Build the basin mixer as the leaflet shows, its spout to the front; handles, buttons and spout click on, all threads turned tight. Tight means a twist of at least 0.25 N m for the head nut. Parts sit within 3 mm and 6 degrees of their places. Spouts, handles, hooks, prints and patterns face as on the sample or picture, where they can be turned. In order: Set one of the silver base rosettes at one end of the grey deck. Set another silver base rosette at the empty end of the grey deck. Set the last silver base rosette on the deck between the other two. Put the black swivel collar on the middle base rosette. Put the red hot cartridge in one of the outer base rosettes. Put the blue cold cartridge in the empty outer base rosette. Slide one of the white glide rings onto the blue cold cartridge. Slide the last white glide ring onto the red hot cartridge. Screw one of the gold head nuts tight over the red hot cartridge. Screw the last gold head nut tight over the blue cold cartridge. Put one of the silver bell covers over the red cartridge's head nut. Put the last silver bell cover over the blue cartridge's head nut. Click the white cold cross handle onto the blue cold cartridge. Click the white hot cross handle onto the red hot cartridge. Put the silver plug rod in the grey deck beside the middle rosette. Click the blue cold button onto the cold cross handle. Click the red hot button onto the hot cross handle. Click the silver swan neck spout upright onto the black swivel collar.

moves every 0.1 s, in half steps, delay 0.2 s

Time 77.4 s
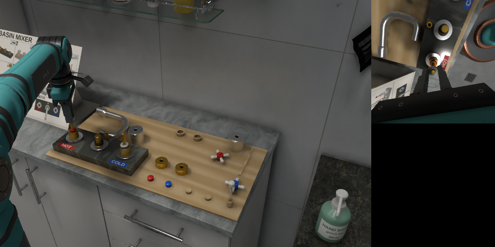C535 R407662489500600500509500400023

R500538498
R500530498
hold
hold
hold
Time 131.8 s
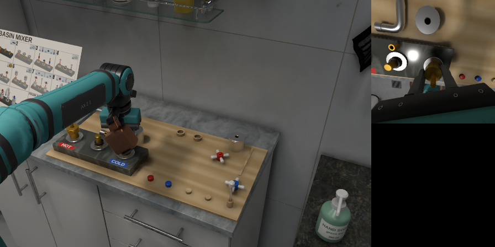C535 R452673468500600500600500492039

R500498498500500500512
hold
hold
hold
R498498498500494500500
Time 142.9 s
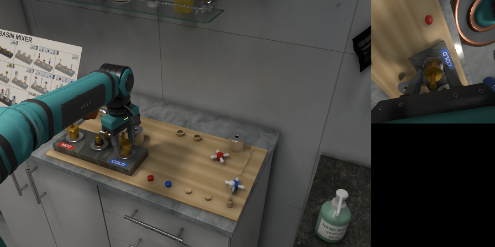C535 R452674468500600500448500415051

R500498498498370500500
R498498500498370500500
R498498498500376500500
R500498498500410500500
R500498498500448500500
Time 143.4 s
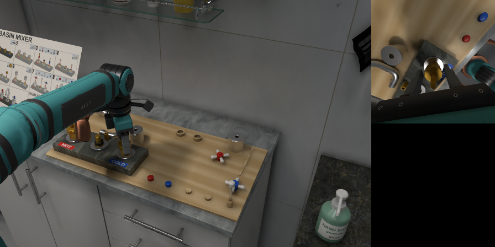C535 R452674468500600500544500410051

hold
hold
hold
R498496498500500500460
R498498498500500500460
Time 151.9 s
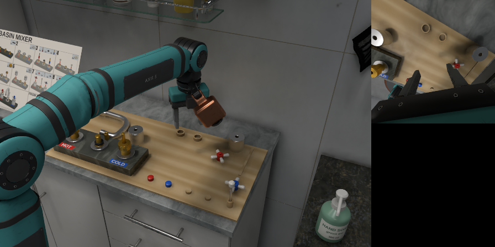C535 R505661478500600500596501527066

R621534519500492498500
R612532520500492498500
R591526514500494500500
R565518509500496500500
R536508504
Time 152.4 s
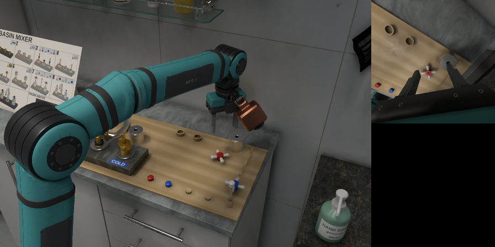C535 R532668483500600500594500533066

R514502500500498498500
hold
hold
hold
R498512500
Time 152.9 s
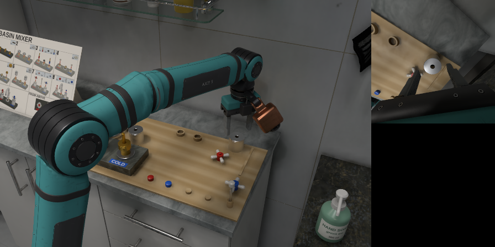C535 R541671485500600500594500535066

R496528497
R496544497
R496548497
R496546497
R498536498
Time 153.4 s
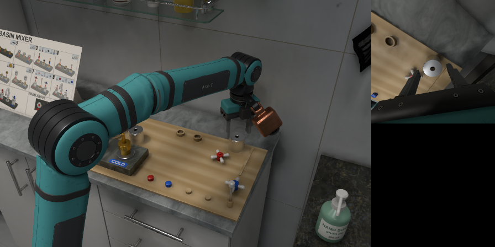C535 R541675484500600500594500535066

R498520498
hold
hold
R496498499500500498460
R498498500500500500460
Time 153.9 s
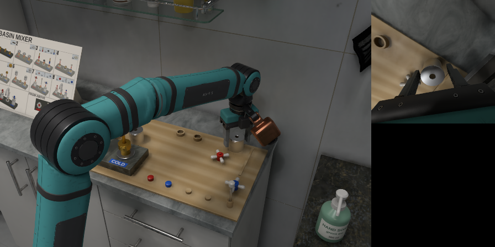C535 R541683484500600500594500535066

R498496500500500500460
R498496498500500500490
R498496498500500500490
R496496497500500500490
hold
hold
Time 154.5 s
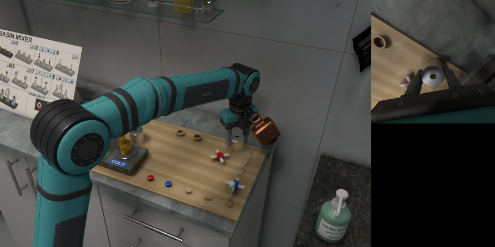C535 R541683484500600500594500535049

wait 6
R492478499
R484460499502498498500
R457438501502492498500
R431430502500484500500
R404430503500478500500
R389436505500476500500
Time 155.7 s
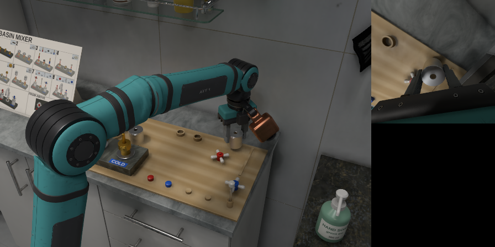C535 R538678484500600500593500537049

R382442504500474500500
R379448505500474502500
R377452505500472502500
R375454507500472502500
R373458504500472500500
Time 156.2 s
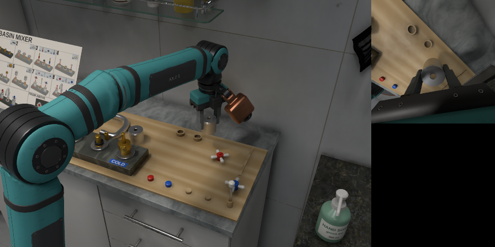C535 R515664485501600500585499553049

R373460504502472500500
R373462504502472500500
R373464506500472502500
R371468506500472502500
R371470506500472502500
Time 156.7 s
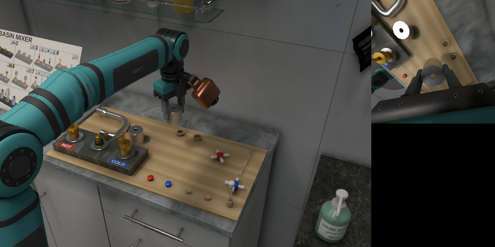C535 R487655486501600500572499570049

R371470504502472502500
R371472504500472502500
R371476506500470502500
R371478506500470500500
R371482506502470500500
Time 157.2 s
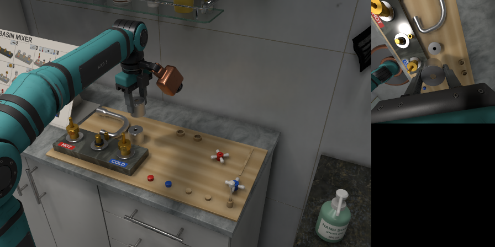C535 R459649487500600500555500584049

R369484505502472502500
R369488505500472502500
R369494505500472502500
R375504507500472502500
R384514504500474502500
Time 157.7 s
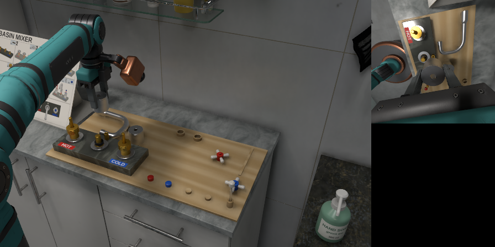C535 R431645488501600500535500594049

R412526505500480502500
R443532502500488502500
R473524501
hold
hold
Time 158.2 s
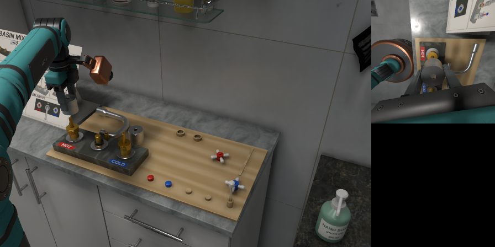C535 R408649489500600500518500598049

R500498498
hold
hold
hold
R502498498
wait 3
R501510496
R501526496
R500542498502498500500
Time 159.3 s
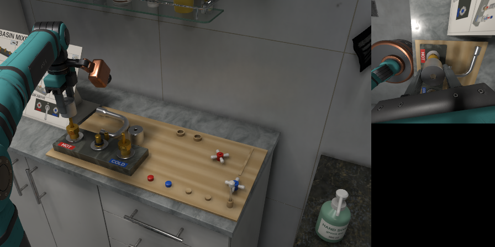C535 R407651489500600500517500599049

R500552498
R500550498
R500542498
R500530498
R500524498
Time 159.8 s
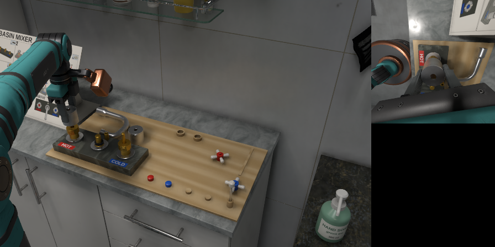C535 R407660489500600500516500599049

R500520498
R500520498
R500528498
R500536498
R500534498
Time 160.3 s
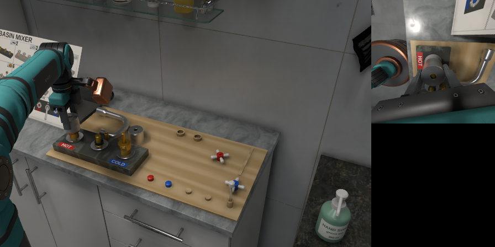C535 R407667489500600500516500599049

R500526498
R501514496
hold
hold
hold
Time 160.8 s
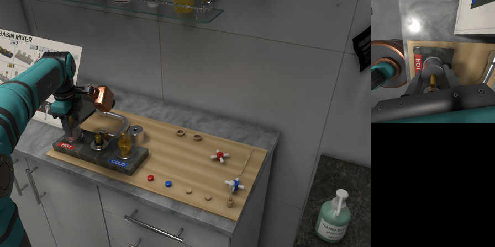C535 R407674489500600500516500599049

R500498500500500500512
hold
hold
R500498498
hold
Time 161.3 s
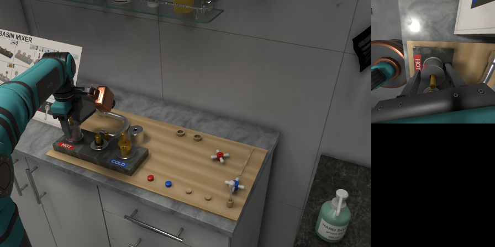C535 R407674489500600500516500599061

hold
R500478498
R502458498
R511434498500498500500
R527426499500492500505
R558438504500484500500
R590460508500474500500
R614490508500466500500
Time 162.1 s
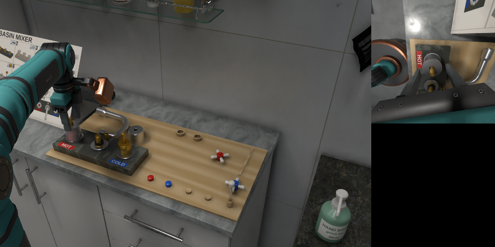C535 R409665489500600500515500599066

R624508510500462498500
R628524508500462498500
R628532508500462498500
R625538508500464498500
R614540508500466498500
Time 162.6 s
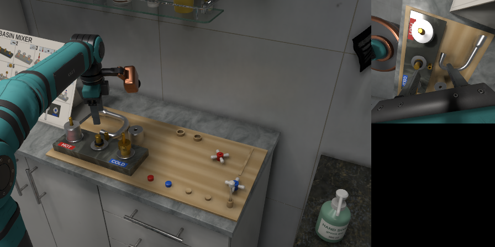C535 R432662492499600500490500600066

R592534506500472498500
R568526504500480498500
R538514501
R516506499
hold
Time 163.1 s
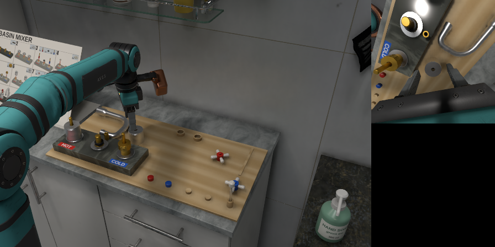C535 R455670494499600500467500594066

hold
hold
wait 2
R500512500
R500528500500498500500
R498544498
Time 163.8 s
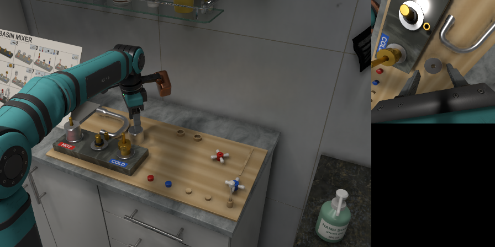C535 R457671494500600500466500594066

R498550498
R498546498
R500536498
R500522498
hold
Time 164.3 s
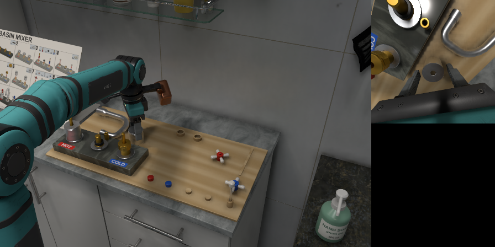C535 R457681495500600500465500594066

hold
R498498498500500500460
R498498498500500500460
R498498498500500500460
R498498500502500500490
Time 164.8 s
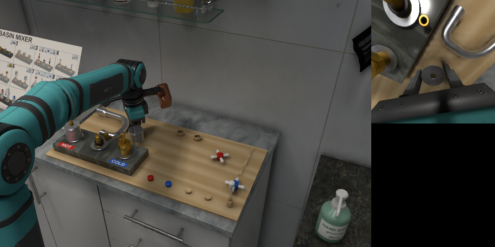C535 R457683495500600500465500594049

R498498500502500500490
R500498500500500500490
R500498498
hold
hold
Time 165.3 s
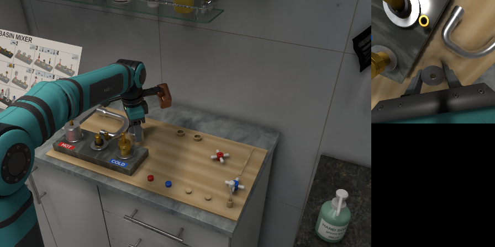C535 R457683495500600500465500594049

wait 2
R498480498
R498460498
R497430493
R497408485
R495392473
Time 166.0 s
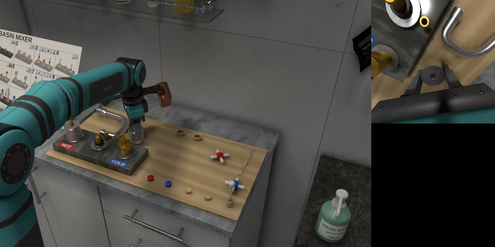C535 R457680495500600500465500594049

R491386458
R488394441
R485408424
R481432409
R480458403
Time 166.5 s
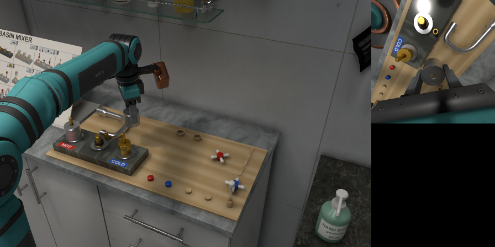C535 R456659488500600500465500594049

R484486418
R488504441
R493510468
hold
hold
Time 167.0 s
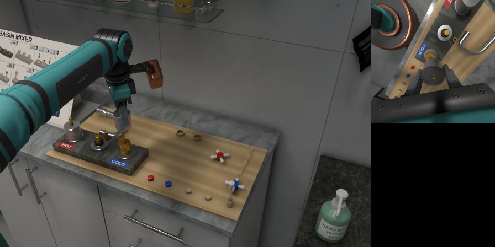C535 R453650470500600500465500594049

hold
R498510498
R498524498
R498542498
R498550498
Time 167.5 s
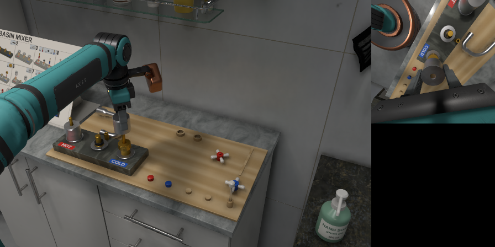C535 R453652468500600500465500594049

R498550498
R498540498
R498530498
R500524498
R500522500
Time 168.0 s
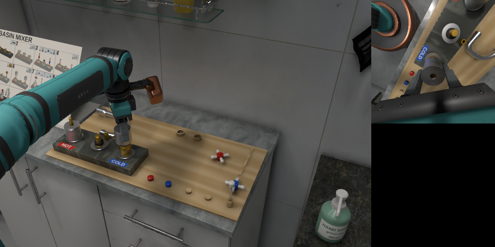C535 R453663468500600500465500594049

R500522500
R498528498
R498534498
R498534498
R500526498
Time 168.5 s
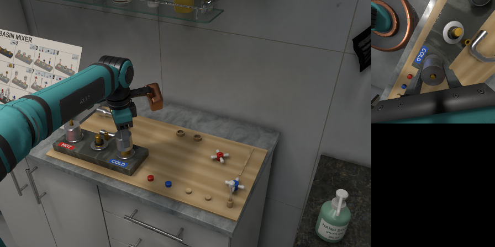C535 R453669468500600500465500594049

R500516498
hold
hold
hold
R498498498502502500512
hold
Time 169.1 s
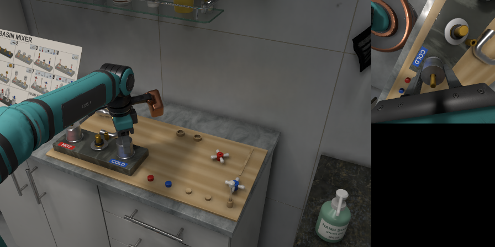C535 R453674468500600500465500594049

R498498498500500500500
hold
R500498500
hold
hold
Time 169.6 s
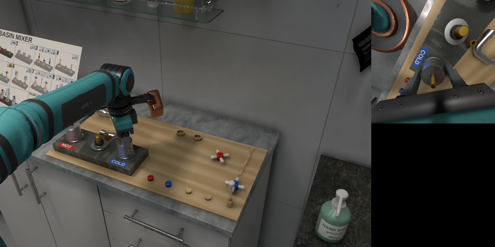C535 R452674468500600500465500594061

hold
R498480498
R500462498
R501442496
R507436495
R531446487
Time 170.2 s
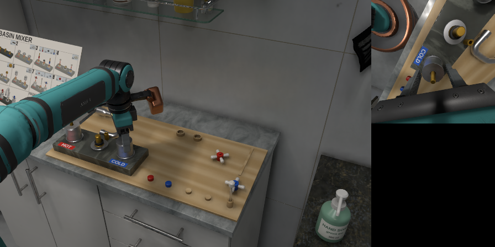C535 R453670468500600500465500594061

R559464476500500500489
R587484465
R605494457
R613502455
R618506454500498500500
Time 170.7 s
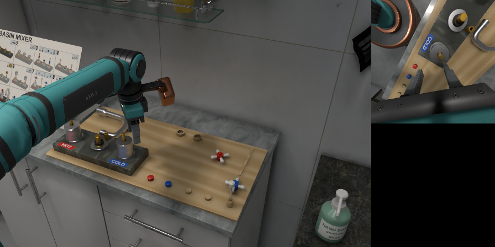C535 R464661464500600500465500594050

R618510454
R618512454
R618514454
R618516454
R618518454
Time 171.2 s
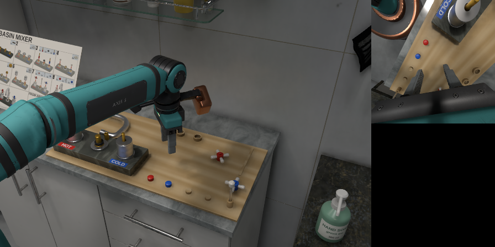C535 R490663455499600500464499593050

R616520453500498498500
R616524453
R614526453
R609530456
R601532459498498498500
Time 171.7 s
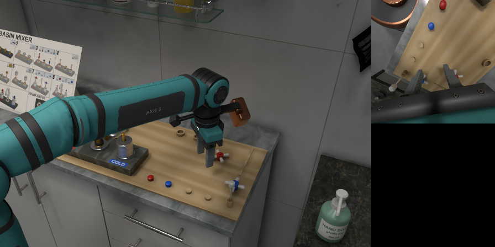C535 R516668446499600501463499593050

R579534467
R553532477
R526520488
hold
hold
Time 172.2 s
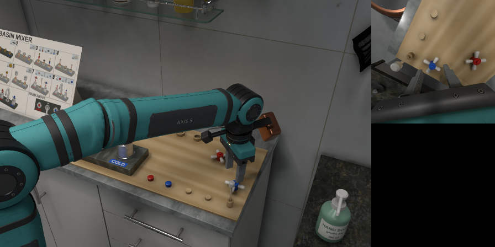C535 R534675439499600500463499593050

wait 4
R496496499
hold
hold
R496498499
hold
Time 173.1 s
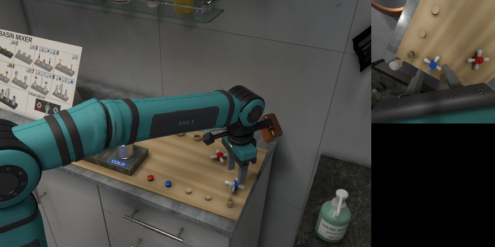C535 R535676439500600500463500593050

hold
R498508498
R498522498
R498538498
R498544498
R498544498
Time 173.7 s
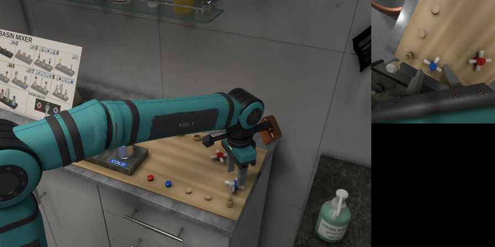C535 R535679439500600500463500593050

R496536497
R498520500
hold
hold
R498498498500500498460
